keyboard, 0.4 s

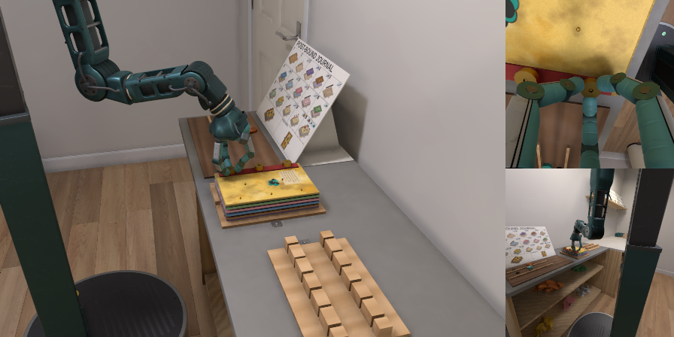R -57 556 991, 1 100 0, -100 1 10, 17, tips 0 -16 150, 16 9 151, -14 8 151. Base. Camera 630, 0 49 87, 100 0 0

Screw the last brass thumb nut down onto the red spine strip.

> z4 thumb 0 -22 12 index 29 17 21 middle -27 16 19
